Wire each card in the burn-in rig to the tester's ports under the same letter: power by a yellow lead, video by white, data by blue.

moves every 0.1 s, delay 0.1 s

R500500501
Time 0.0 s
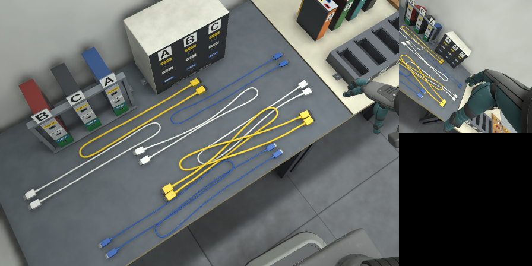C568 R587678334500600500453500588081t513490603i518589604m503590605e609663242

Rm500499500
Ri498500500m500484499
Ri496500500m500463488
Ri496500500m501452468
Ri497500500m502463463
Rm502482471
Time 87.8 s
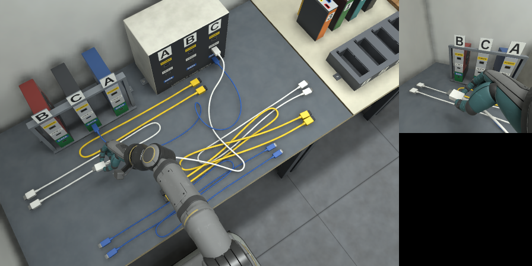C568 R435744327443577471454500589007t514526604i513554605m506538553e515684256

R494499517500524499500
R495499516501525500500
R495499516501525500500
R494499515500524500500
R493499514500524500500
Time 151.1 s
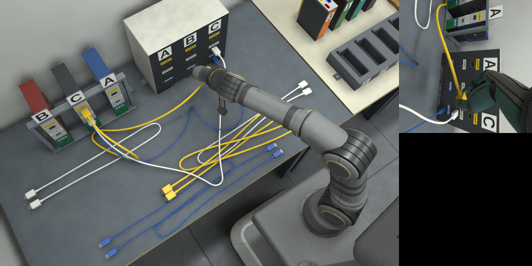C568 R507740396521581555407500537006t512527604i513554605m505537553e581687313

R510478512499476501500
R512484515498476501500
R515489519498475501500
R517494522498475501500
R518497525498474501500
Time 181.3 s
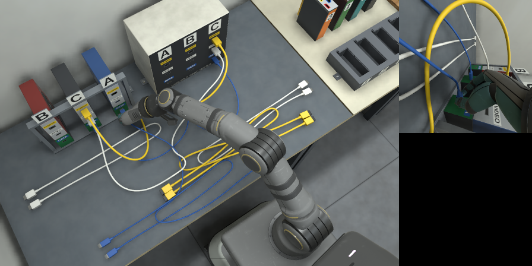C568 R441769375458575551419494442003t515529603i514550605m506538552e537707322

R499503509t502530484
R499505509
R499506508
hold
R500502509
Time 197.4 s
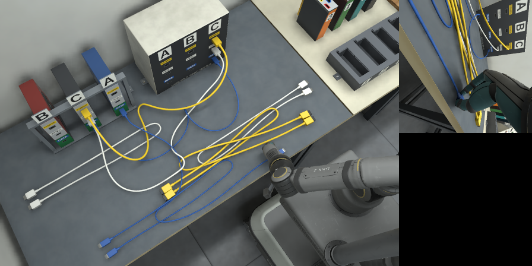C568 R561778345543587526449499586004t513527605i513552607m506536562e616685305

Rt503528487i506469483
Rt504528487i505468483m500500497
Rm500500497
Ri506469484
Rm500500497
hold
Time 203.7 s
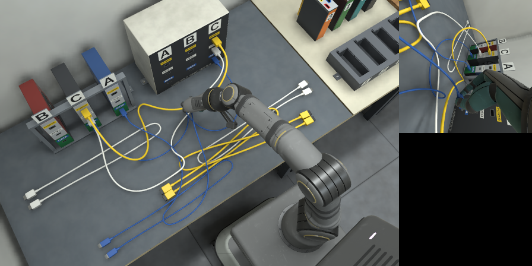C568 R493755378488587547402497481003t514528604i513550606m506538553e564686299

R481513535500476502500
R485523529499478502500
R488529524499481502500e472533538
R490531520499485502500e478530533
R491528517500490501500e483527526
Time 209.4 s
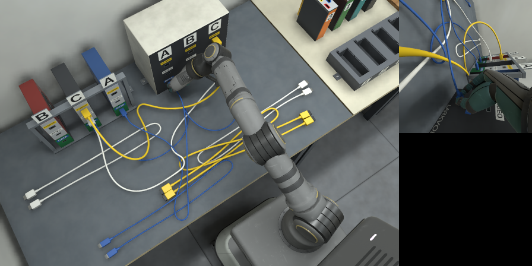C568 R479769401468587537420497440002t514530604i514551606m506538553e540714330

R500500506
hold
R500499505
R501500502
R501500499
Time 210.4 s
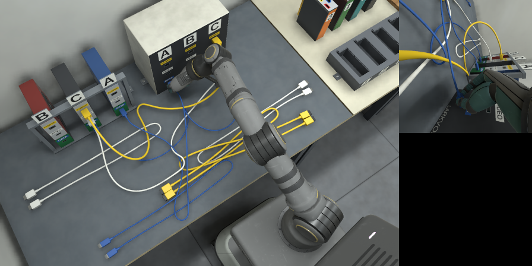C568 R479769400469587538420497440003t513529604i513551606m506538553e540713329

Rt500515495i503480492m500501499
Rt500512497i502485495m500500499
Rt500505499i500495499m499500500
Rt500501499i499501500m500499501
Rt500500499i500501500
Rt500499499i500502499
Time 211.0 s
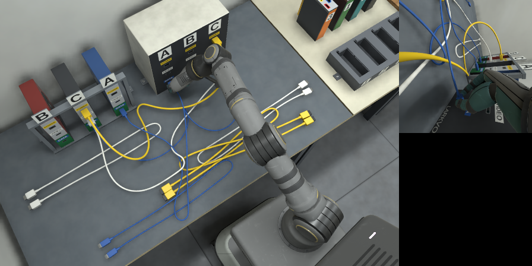C568 R479769400469587538420497440006t513527604i513552607m505538552e540712329

Rt500499499i500502499
Rt500495500i500506499m500500501
Rt500493500i500506499m500500502
Rt500495501i500504500m500499506
Rt500498501i500501500m499499507
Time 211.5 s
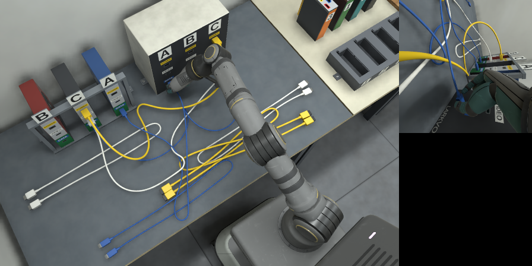C568 R479769400469587538420497440014t513521604i513558605m506537554e540713329

hold
Rt500501500i500499500m500500504
R502498500m500500502
R503495497m500500502
R506490494
R509482488
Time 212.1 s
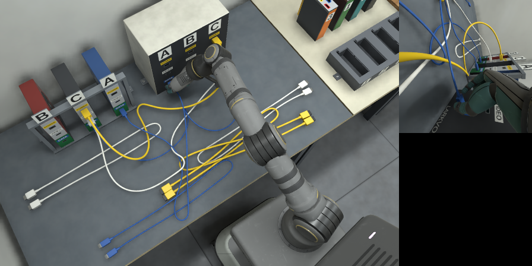C568 R479768400469587538420497440014t513521604i513558605m505536561e540712328

R512473483
R514463480e509474477
R514454480m500501500
R512446482
R510440485
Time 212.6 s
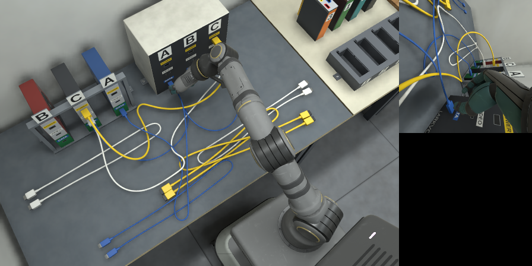C568 R483757394469587538420497440013t513521604i513558605m505536562e543704321

R509441488
R508445490
R506457493
R504470495
R502483498
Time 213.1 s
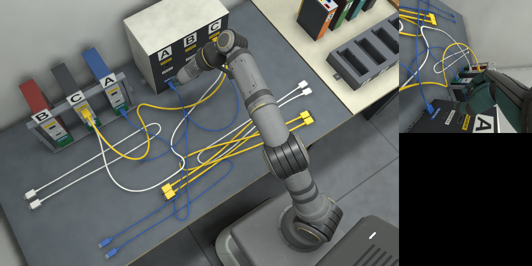C568 R487735389469587538420497440014t513521604i513558605m505537562e549697316

hold
hold
hold
R501500500
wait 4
Re504499502
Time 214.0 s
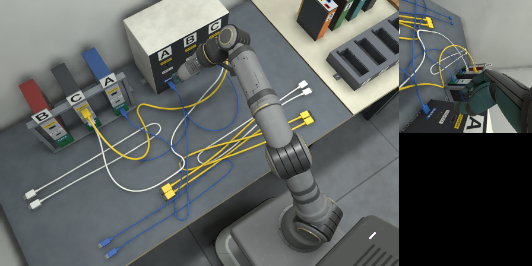C568 R487731388469587538420497440014t513521604i513558605m505537562e550696316

Re508497504
Re512496505
hold
hold
hold
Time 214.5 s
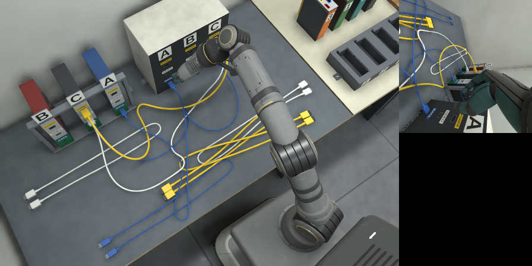C568 R487731388469587538420497440014t513521604i513558605m505537562e553695317

hold
R498500496
R496500490499501500500
R491499479497504499500
R487499469495508497500
R482499460492512496500
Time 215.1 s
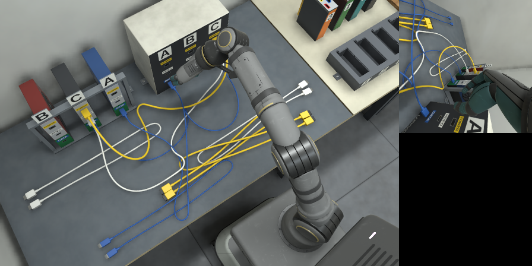C568 R486731385469587538419497441014t513521604i513558605m505537562e554694315

R479499454489516495500
R477498450487518494500
R476498449486520494500
R476498449486520494500
R477499449485520494500
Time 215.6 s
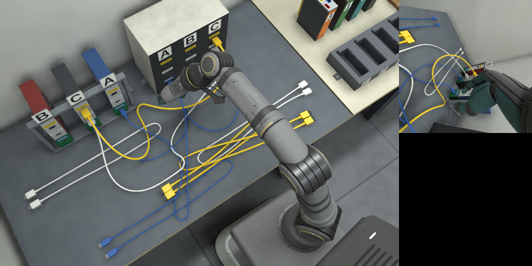C568 R478731367483594530409496460014t513521604i513558605m505537562e557689304

R477499450485520495500
R477499450485520497500
R477499450485521498500
R478499450484521499500
R478499450484521499500
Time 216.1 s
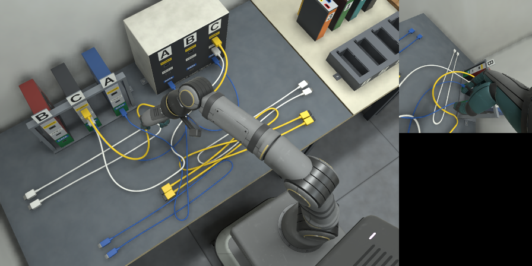C568 R469731346495599514401497487014t513521604i513558605m505537562e559687298

R478499450484521500500
R479500450484521501500
R479499450484520502500
R479499450484520503500
R479500450484520504500
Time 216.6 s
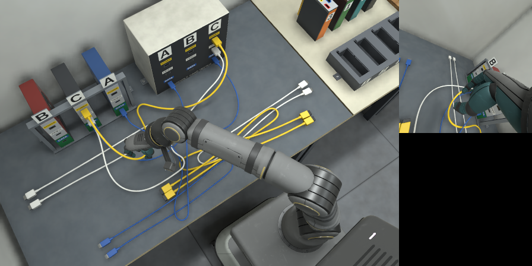C568 R461731326496600493401497517014t513521604i513558605m505537562e559687294

R479500450485521505500
R480501451485521506500
R481502452485520506500
R482507455485520507500
R485516462486520507500
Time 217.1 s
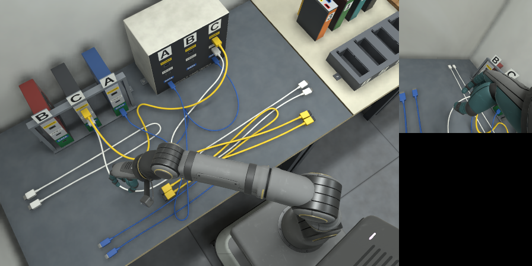C568 R452731305486596475410498544014t513521604i513558605m505537562e560687290

R488527468487520508500
R492539476488520509500
R494548481488521511500
R496553485488521511500
R497554485488520511500
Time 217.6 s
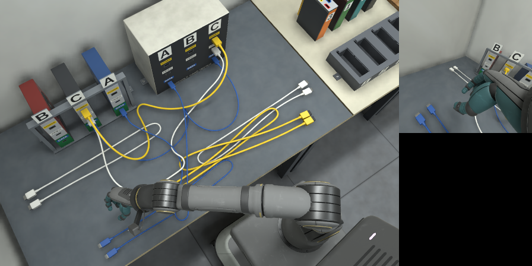C568 R446742292467588466426498567014t513521604i513558605m505537562e560687286

R497550486490517510500
R497544488492514508500
R498533491494510506500
R499522495496507504500
R500512498
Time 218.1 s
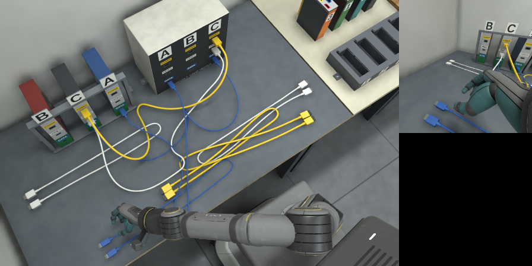C568 R444763286448578464444500583014t513521604i513558605m505537562e554692271

hold
R500501501
hold
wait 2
R496506499
R492513496
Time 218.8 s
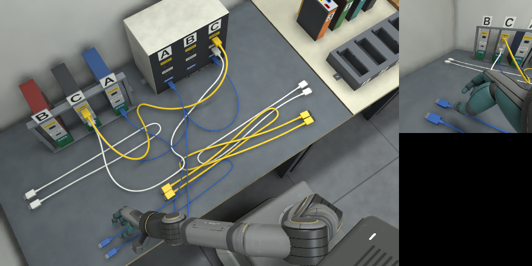C568 R444765285446577465446500584014t513521604i513558605m505537562e553693269

R486522492
R482528490500499500500
R482529490
R484526490
R488518493500500500500
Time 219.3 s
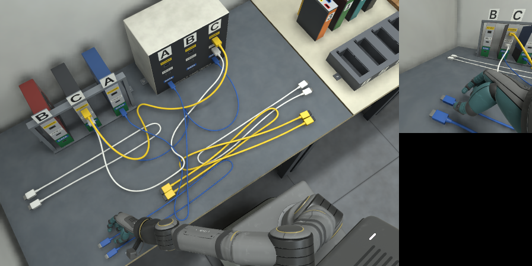C568 R439773282446577465445500584014t513521604i513558605m505537562e546698265

R492512495
hold
hold
hold
Rt500502500i500497500
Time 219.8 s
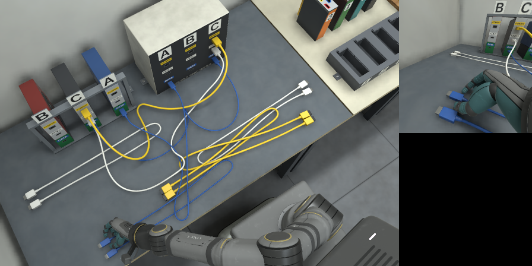C568 R435778280446577465445500584014t513521604i513558605m505537562e542702263

Rt500505500i500495500
Ri500495500
Ri500494500
Rt499504500i500494500
Rt499504500i500494500
Rt499501500i500497499
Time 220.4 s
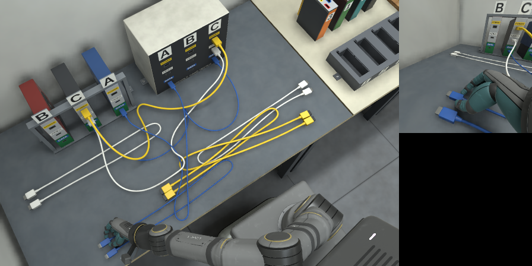C568 R435778280446577465445500584007t513526605i513553606m505537562e542702263

Rt501511496i502487495m500500499
R500501500t502521491i504477489m500500497
Rt503528486i506472485
Rt502525489i504476488m500500497
Rt502522491i503479490m500500497
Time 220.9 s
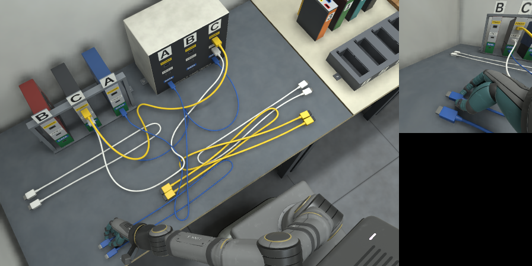C568 R435778280446577465445500584003t513527604i514550605m505537560e542703263

Rt501514496i502486495
Rt501512496i502488495m500500497
Rt501513496i502486495
Rt501512496i502487495m500500498
Rt501514496i502486495m500500498
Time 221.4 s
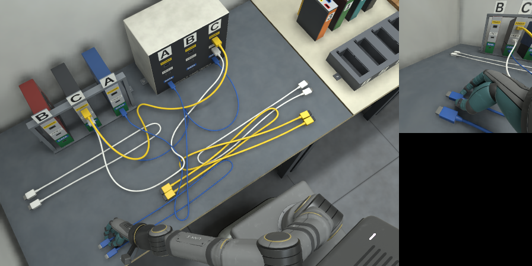C568 R435778280446577465445500584004t513527604i514550605m505537556e542703263

Ri502486495m500500498
R500498501t501512496i501487495m500500498
R500495501t501515495i501484494m500501498
R501487503500501500500t501513496i502486495
R503477505500502500500t501512496i502487496
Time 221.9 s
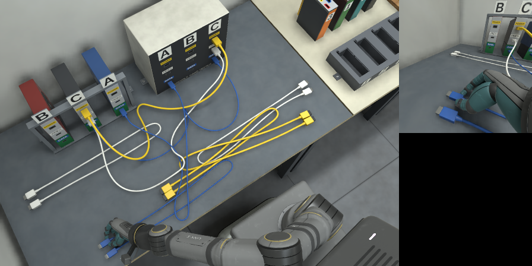C568 R435778280447577465445500584004t513527604i513550605m505537553e542702263

R505463508500505500500
R507451511500508500500i502487495
R509443515500512500500
R512441520500516500500
R516448527499518501500t501514495i502486495e523487503
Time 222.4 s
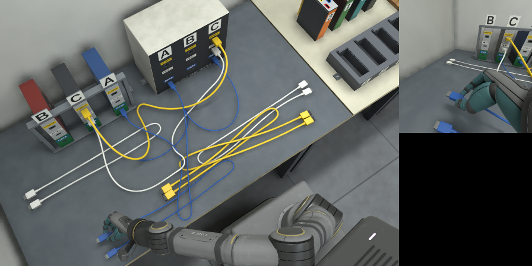C568 R437764283444577469452500587005t513527604i513550605m505538552e549697265

R521459536500520501500t502517494i503484494e521488505
R527473546500520500500t502520492i504481492e518489506
R531486554500520500500t502522491i504478490e515492504
R534494559500520500500t503525489i505475488e513494502
R535499561500520500500t502523490i504477489
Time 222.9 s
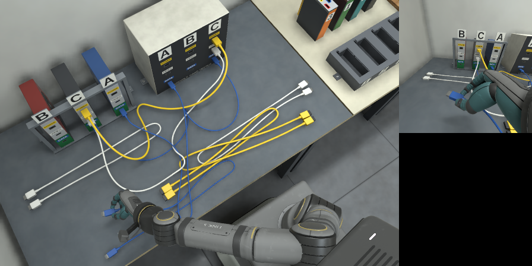C568 R445748297438576484476500597004t514528604i513550605m505538552e557692266

R535499562500520500500t501515495i503484494
R535500562500520500500t501511496i502487495
R536500563500520500500
R536500563500520500500
R536499563500520500500
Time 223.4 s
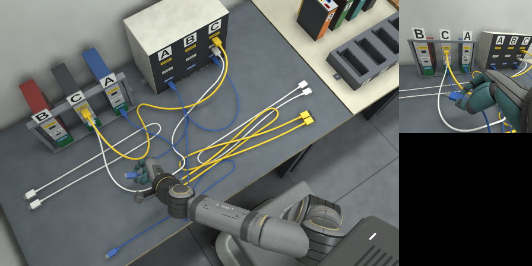C568 R459748322435576501503500600005t513527604i514550605m505538552e560691267

R535499562500520500500
R535500562500520500500
R535500562500520500500
R535500562501520500500e484503511
R535500563501520500500
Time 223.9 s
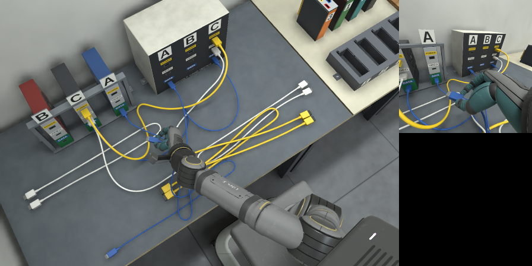C568 R472748347438576519530501595005t513527604i514550605m505538552e557691269

R535500563501520500500
R535500563500520501500
R534499562500520501500
R535499562500520500500
R534501561500520500500
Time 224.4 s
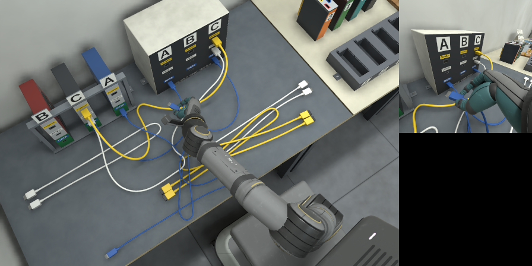C568 R486748373445576535555501584005t513527604i514550605m505538552e549693276

R533504559500520500500
R529512553500519500500
R525523545500519500500
R519535536501518500500
R513545529501516500500
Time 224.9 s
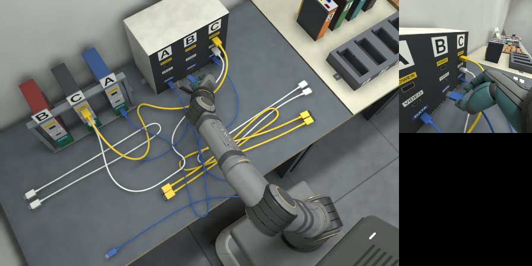C568 R499751395457576548575501566005t513527604i514550605m505538552e537699287

R507546523501513500500
R502541520500509501500
R498530516t502513496
R497518513
R497509508500501500500
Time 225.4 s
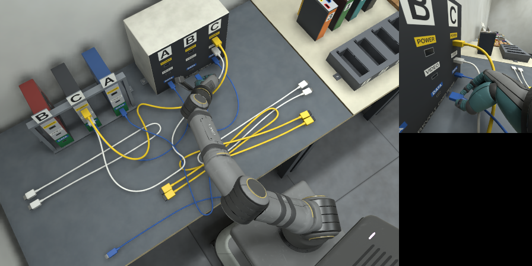C568 R502767405466575556585500552005t513527604i514550605m505538552e526711295

hold
hold
R500499501
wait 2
R499499503
R498499505
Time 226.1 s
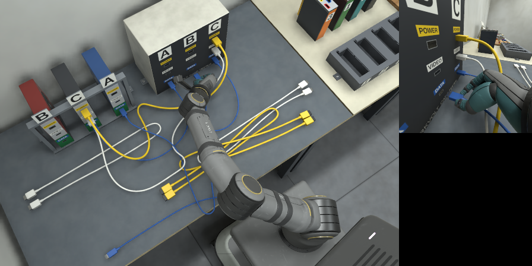C568 R501769407466575556586500551005t514527604i514550605m505538552e524713297

R497499507
R496499507
R496499506
R497500506
R497500505
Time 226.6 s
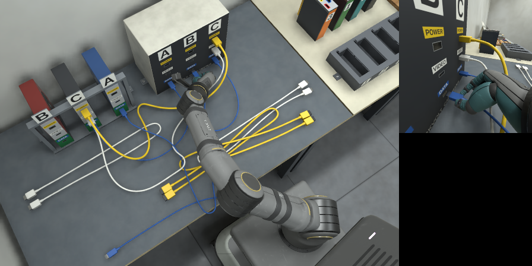C568 R499769409466576556586500551005t514527604i514550605m505538552e524714299

R498500505
R497499505
R498500505
R498500504t503516495i502486495
Rt504519493i503483493
